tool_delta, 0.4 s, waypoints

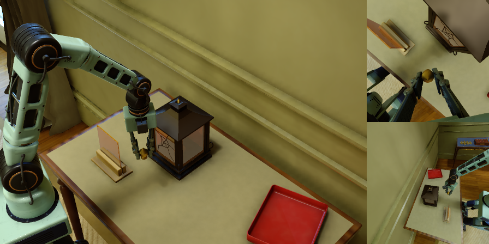R -150 1092 1081, 0 100 0, 97 0 23, 28. Base. Camera 1285, -1 66 75, 100 2 0

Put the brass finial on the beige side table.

R482479615500500538491
